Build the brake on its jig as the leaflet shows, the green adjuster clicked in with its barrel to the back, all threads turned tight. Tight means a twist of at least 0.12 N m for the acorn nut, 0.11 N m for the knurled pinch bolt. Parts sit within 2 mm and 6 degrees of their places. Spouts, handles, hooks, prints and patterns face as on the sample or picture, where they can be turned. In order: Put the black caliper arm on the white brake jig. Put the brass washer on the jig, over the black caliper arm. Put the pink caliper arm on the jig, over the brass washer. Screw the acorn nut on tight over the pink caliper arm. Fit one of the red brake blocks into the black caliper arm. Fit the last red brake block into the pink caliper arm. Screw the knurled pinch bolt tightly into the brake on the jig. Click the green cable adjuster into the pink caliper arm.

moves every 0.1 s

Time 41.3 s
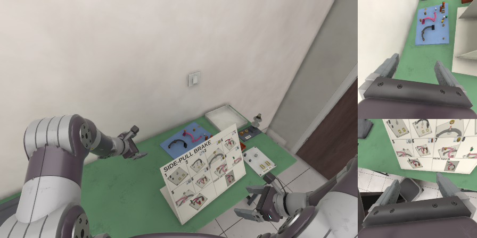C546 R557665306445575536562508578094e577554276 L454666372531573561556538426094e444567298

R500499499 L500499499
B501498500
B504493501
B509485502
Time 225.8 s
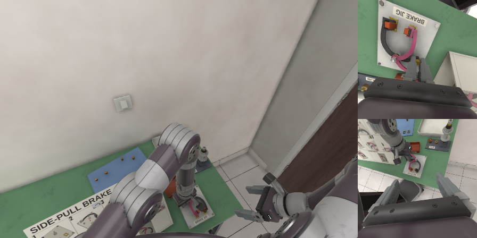C546 R557666306445575536562508578094e575555275 L506719323501600501416501445011e500593316

L500499500500555499500
L500499500499555500500e496500497
Re500500500 L500499499499554500500
L500499499500554499500
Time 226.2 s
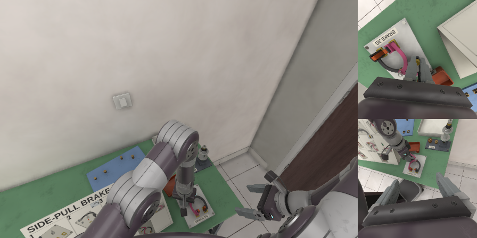C546 R557663306445575536562508578094e575552275 L506716323501600499406501534011e499590315

L500499499500553499500
L500499499500540499500
L500499499500525499500
L500499499500519499500
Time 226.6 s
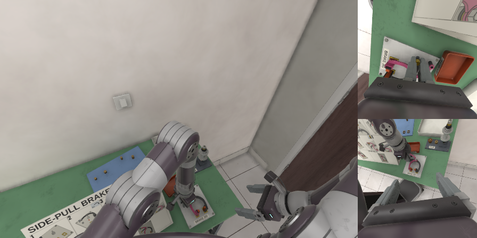C546 R557663306445575536562508578094e576552275 L506716323500600499439501580011e499590315

L500499499500517499500
L500499499499511500500
Le495501495
Le495501495
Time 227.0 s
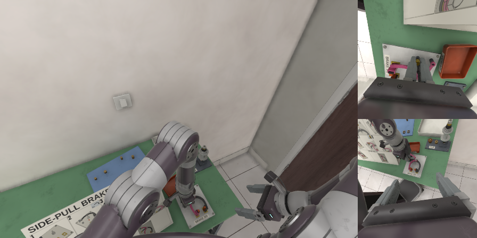C546 R557663306445575536562508578094e576552275 L506716323500600499457501590011e499590315

Le495501495
hold
hold
L500499500500500500510
L500499500501499500508
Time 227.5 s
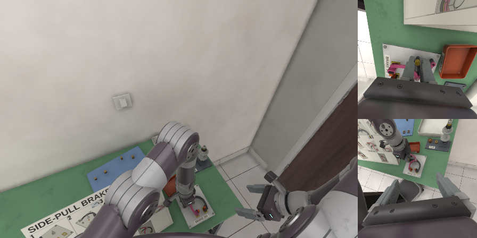C546 R557663306445575536562508578094e576552276 L506716323500600499457501590019e499590315

L500499500501493500500
L499499499500484500500
L499499500500468500500
L499499500500454500500
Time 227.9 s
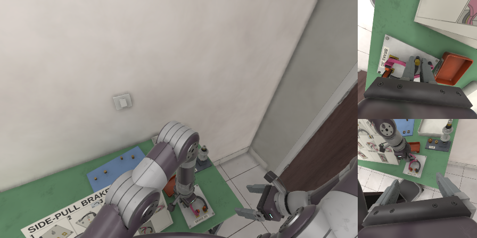C546 R557663306445575536562508578094e576552276 L506716323501600500428501570019e499590315

L500499499500447500500
L500499499500446501500
L499499499500446501500
L499499500500446501500
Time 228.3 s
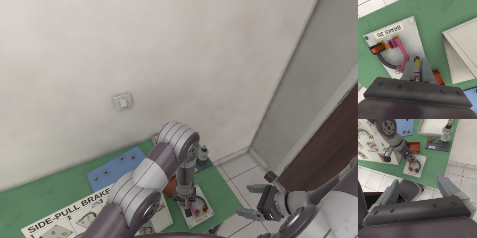C546 R557663306445575536562508578094e576552276 L506716323501600500400501495019e499590315

L499499500500446501500
L500499500500446501500
L500499500500446501500
L500499500499446501500
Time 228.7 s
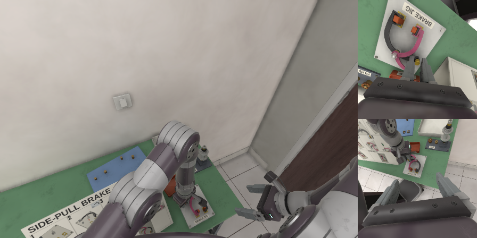C546 R557663306445575536562508578094e576552276 L506716323501600501428501430019e499590315

L500499500499446501500
L500499501500446501500
L499500499500446501500
L500498499500449501500
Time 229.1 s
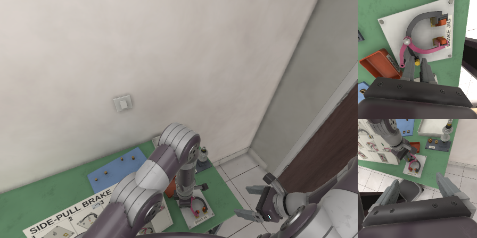C546 R556666306445575536562508578094e577554277 L506719323500600501512501401019e500593315

L499499499499463501500
Re493502495 L499499500499477500500e498501497
L500499501500483500500
L499500498500484501500
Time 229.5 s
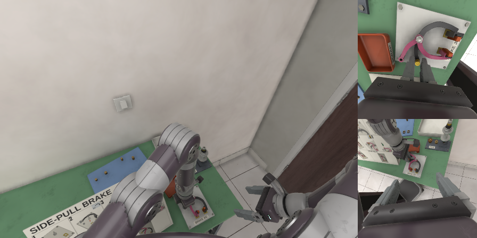C546 R556666306445575536562508578094e576555275 L506719323500600501547500412019e500593316

L499498499499490501500
Re501500500 Le498501498
Le497501496
L499500499500500500481e496502494
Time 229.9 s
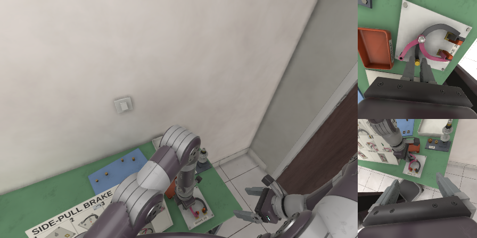C546 R556669306445575536562508578094e576558276 L506722323500600500553500415018e500595316

Le496500494
Le496501494
Le496500495
L500499499500502500500e496500495
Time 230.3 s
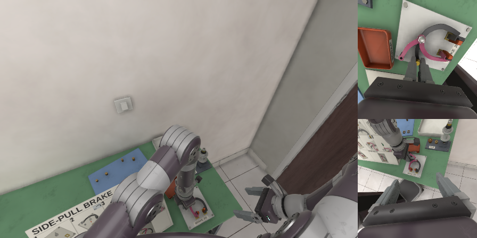C546 R557668306445575536562508578094e576557275 L506721323500600500552500415011e500595316

Re501500501 L499499499500507500500e496501495
L499499499500516500500
L500499499499532501500
Re500501500 L500499499500546500500e498500497
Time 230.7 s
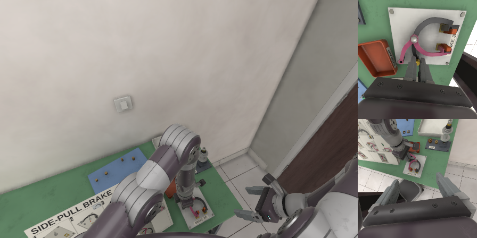C546 R557668306445575536562508578094e577557276 L506721323500600500520500402011e500595316

L500499500500553500500
L499499499500555500500
L499499499499555500500
L500499499499555500500
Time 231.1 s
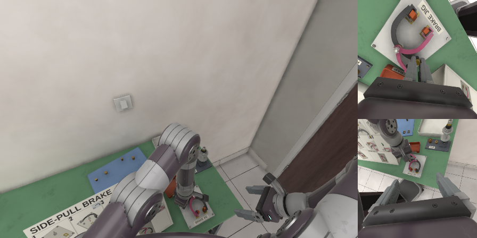C546 R557666306445575536562508578094e575555275 L506719323500600500442500419011e500593316

L500499499500554500500
L500499499500554500500
L500499499500554500500
L500499499500554500500
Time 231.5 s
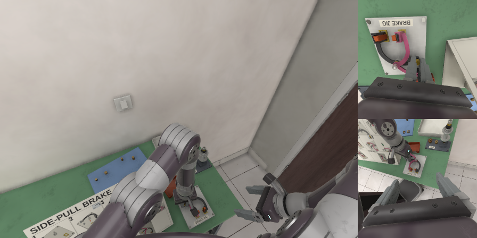C546 R557666306445575536562508578094e576555275 L506719323500600500403500478011e500593316

L500499499500554500500
L500499499500554500500
L500499499500554500500
L500499499499551500500
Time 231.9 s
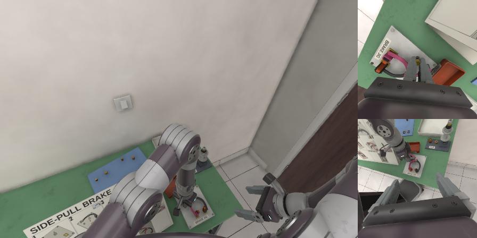C546 R557666306445575536562508578094e576555275 L506719323500600500417500556011e500593316

L500499499499537500500
L500499499500523499500
L500499499500518499500
L500499499500516499500
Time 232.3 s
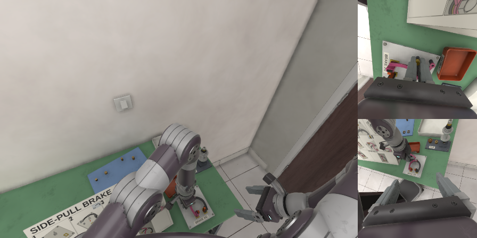C546 R557666306445575536562508578094e576555275 L506719323500600500450500586011e500593315

L500499499500510499500
hold
hold
L500499499500499499510
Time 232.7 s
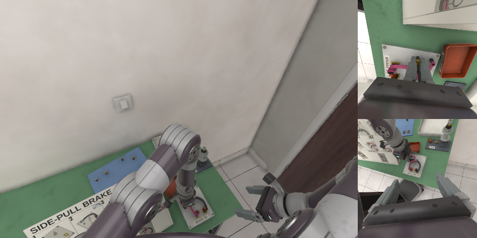C546 R557666306445575536562508578094e576555275 L506719323500600500458500591012e500593315

L500498500499498499507
L499499499499492499500
L498499498499483498500
L498499499500468499500
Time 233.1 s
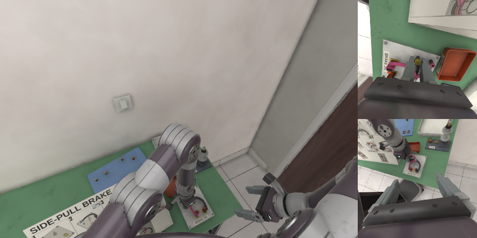C546 R557666306445575536562508578094e576555275 L506719323500600500442500582018e500593316

L499499500500453499500
L500499499500446499500
L500499499500446499500
L499499500500446500500
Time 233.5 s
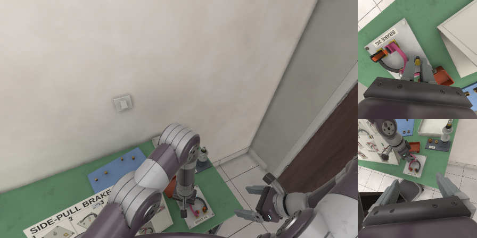C546 R557666306445575536562508578094e576555275 L506719323501600500401501516018e500593316

L499499500501446500500
L499499499501446500500
L499500499500447500500
L499499499500454500500
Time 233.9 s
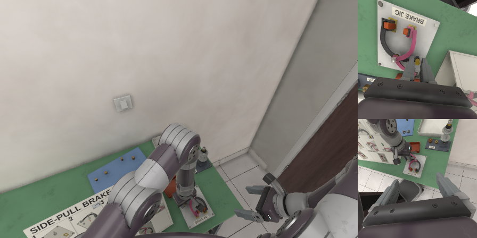C546 R557666306445575536562508578094e576555276 L506719323500600501420501440018e500593315

L499499499500461500500
L499499499500463500500
L500499500500457500500
L500499500500450500500
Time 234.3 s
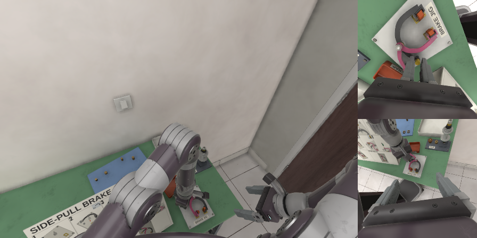C546 R557666306445575536562508578094e576555275 L506719323500600501471501404018e500593315

L499500499500447501500
L499499499500449501500
L499499499500461501500
L499499500499475500500
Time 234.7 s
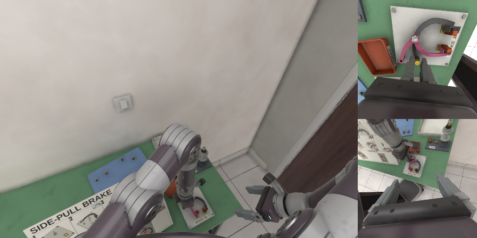C546 R557666306445575536562508578094e576555275 L506719323499600501536501407018e500593315

L499500500499482500500
L500499500499484501500
L500499499499490501500
hold
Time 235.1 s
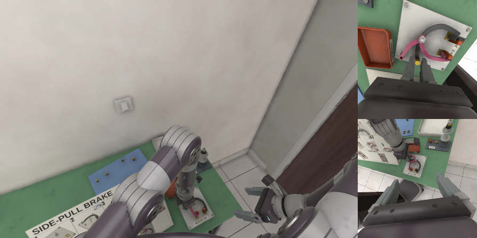C546 R557669306445575536562508578094e577557277 L506722323499600500554501416018e501595316

hold
L499498500500500500482
hold
hold
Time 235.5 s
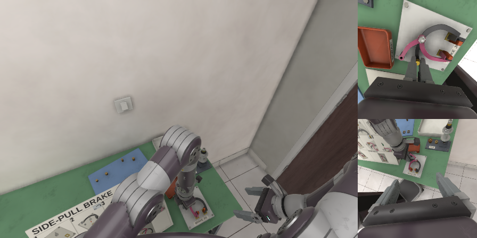C546 R556668306445575536562508578094e577557277 L506721323499600500554501416011e501595316

L499499499
L499499499500502500500
L499499499500507500500
L499499499500515500500
L499499499500532500500
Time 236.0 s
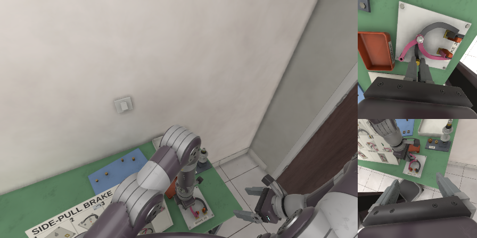C546 R556668306445575536562508578094e577557277 L506721323500600500544500410010e500595316

L499499499500547500500
Re494502495 L499499499500553500500
L499499499500554500500
L499499499500554500500
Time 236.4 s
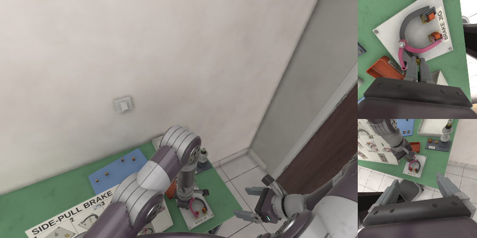C546 R556669306445575536562508578094e576558275 L506722323500600501470500405010e501595316

L499499499500554500500
L499499500500554499500
L499499500500554499500
L499499500500554499500
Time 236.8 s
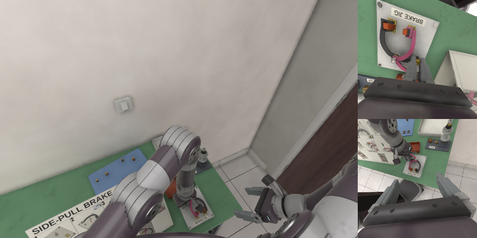C546 R557669306445575536562508578094e576558276 L506722323500600500410500457011e500595316

L500499500500554499500
L500499500500553499500
L500499499500553499500
L500499499500554499500
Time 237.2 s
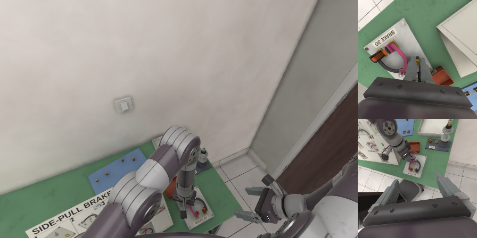C546 R557669306445575536562508578094e576558276 L506722323500600500407500536011e500595316

L500499499500552499500
L500499499500538499500
L500499499499524499500
L500499499499518499500
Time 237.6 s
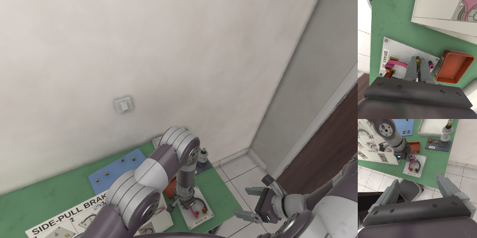C546 R557669306445575536562508578094e576558275 L506722323500600500441500580011e500595315

L500499499499516499500
L500499499500509499500
L500499499500503499500
hold
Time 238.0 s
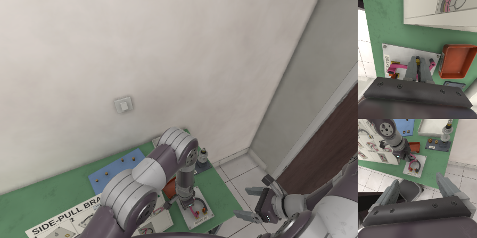C546 R557669306445575536562508578094e576558275 L506722323501600500457501590011e498596314

hold
L500499500499499501510
L500499500499498501507
L500499500500493501500
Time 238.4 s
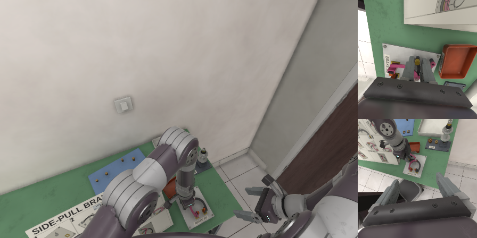C546 R557669306445575536562508578094e576558275 L506722323500600499456501590018e499596315

L499499500501484500500
L499499499500468500500
L499499499500453500500
L499499499500447500500
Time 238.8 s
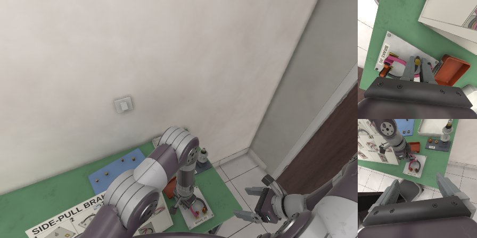C546 R557669306445575536562508578094e576558275 L506722323500600499421501562018e499595315

L500499500500446501500
L500499499500446501500
L500499499500446501500
L499499500500446500500
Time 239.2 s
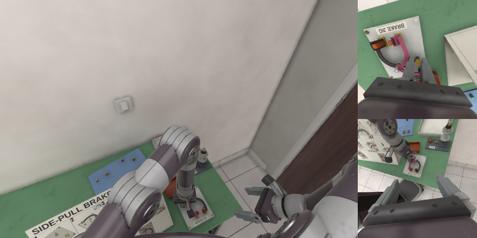C546 R557669306445575536562508578094e576558275 L506721323500600499401500485018e500595316

L499499500500446500500
L499499500500446500500
L499499500500446501500
L500499500501446501500
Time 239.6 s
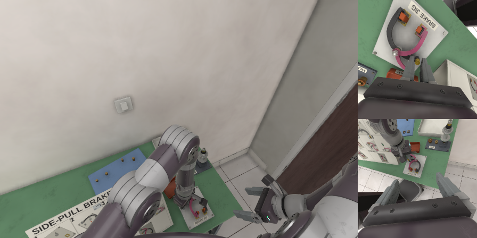C546 R557669306445575536562508578094e576558276 L506721323501600500444500417018e500595316

L500500499500446501500
L499500499500446500500
L499499499500449500500
L500499500500462500500
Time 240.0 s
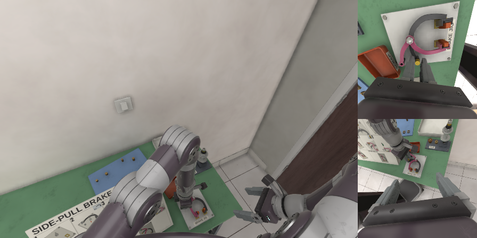C546 R557669306445575536562508578094e576558275 L506722323500600500521500402018e500595316

L499499499500476500500
L499499499500482500500
L499499499500483500500
L499499499500490500500
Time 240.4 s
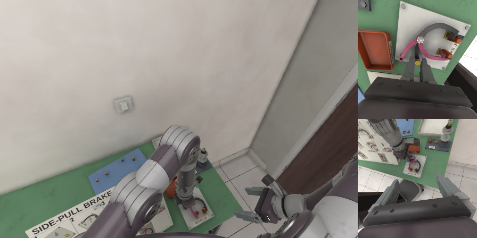C546 R557669306445575536562508578094e576558275 L506721323500600500552500414018e500595316

hold
L499500499
L499500499500500500482
hold
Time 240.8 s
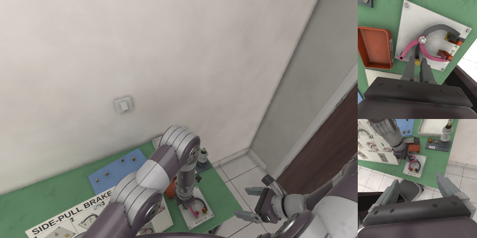C546 R557669306445575536562508578094e576558275 L506722323500600500554500416018e500595316

hold
hold
L499499499500501500500
L499499499500507500500
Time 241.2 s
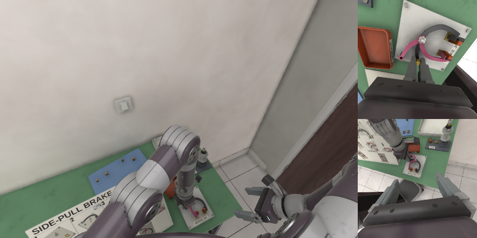C546 R557669306445575536562508578094e576558276 L506722323500600500553500415011e500595316

L499499499500516500500
L499499499500532500500
L499499499500546500500
L499499499500553500500
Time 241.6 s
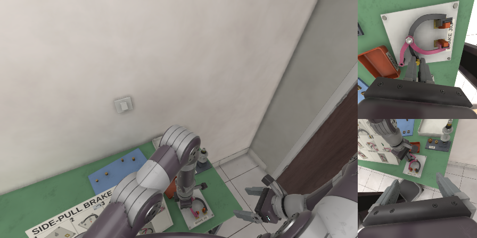C546 R557669306445575536562508578094e576558275 L506722323500600500501500400011e500595316

L499499500500554500500
L499499500500554499500
L499499500500554499500
L499499500500554500500
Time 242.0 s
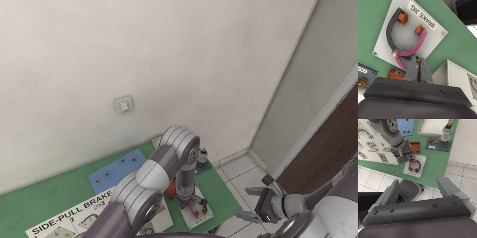C546 R557669306445575536562508578094e576558276 L506722323500600500428500431011e500595317

L499499500500554500500
L500499500500554499500
L500499500500554499500
L500499500500554499500
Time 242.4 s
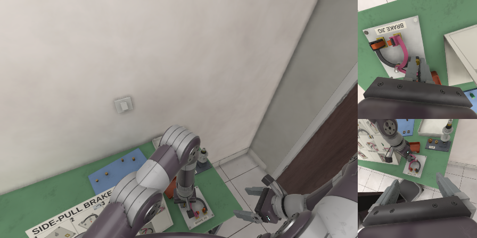C546 R557669306445575536562508578094e576558276 L506722323500600499400500506011e500595316

L500499500500554499500
L500499500500554499500
L500499500500551499500
L500499500500538499500
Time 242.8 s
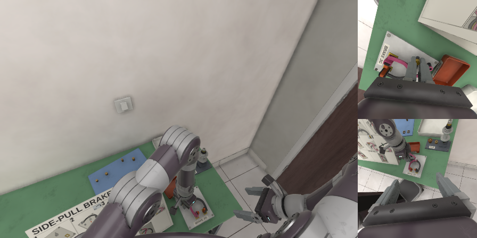C546 R557669306445575536562508578094e576558275 L506722323500600500433500574011e500595316

L500499500500525500500
L500499499500519500500
L500499499500516500500
L500499499500510500500
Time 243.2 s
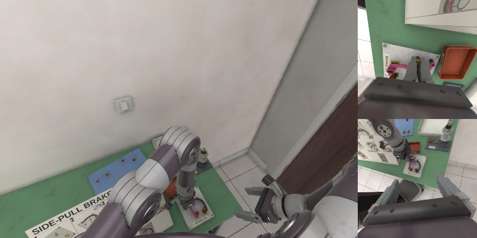C546 R557669306445575536562508578094e576558275 L506722323500600500454500589011e500595316

hold
hold
L500499500500499499510
L500499499500498499507
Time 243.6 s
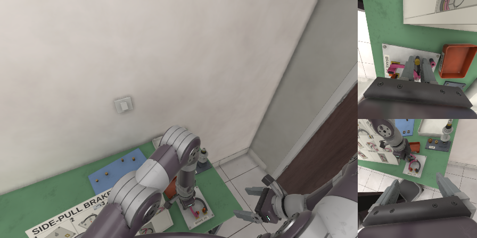C546 R557669306445575536562508578094e576558275 L506722323500600500457500590021e500595316

L499499499500492499500
L499499499500484499500
L499499500500468499500
L499499500500453500500
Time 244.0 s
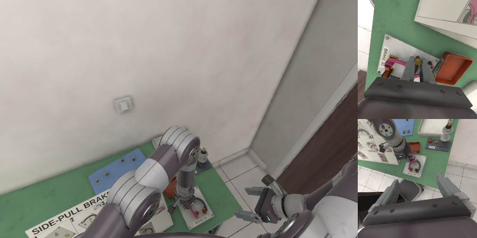C546 R557669306445575536562508578094e576558276 L506722323500600500428500569018e500595316

L499499499500447500500
L499499499500446500500
L499499499500446500500
L500499500500446500500
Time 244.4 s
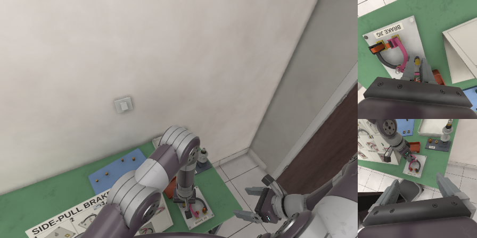C546 R557669306445575536562508578094e576558275 L506721323500600500400500505018e500595316

L500499500500446500500
L499499499500446500500
L499500499500446500500
L499499499500446500500
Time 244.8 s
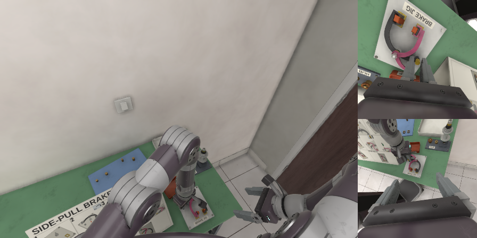C546 R557669306445575536562508578094e576558275 L506722323500600500428500430018e500595316

L499499499500447500500
L499499499500448500500
L499500499500455501500
L499499500500464501500
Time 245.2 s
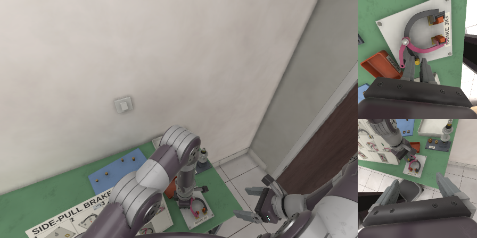C546 R557669306445575536562508578094e576558276 L506722323500600500497500400018e500595316

L500499500500468500500
L500499499500472500500
L499500499500479500500
L499499499500482500500
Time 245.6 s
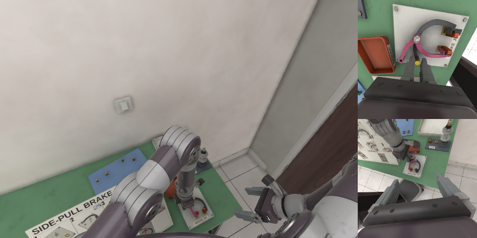C546 R557669306445575536562508578094e576558276 L506722323500600500540500409018e500595316

L499499499500482500500
L499499499500487500500
hold
hold
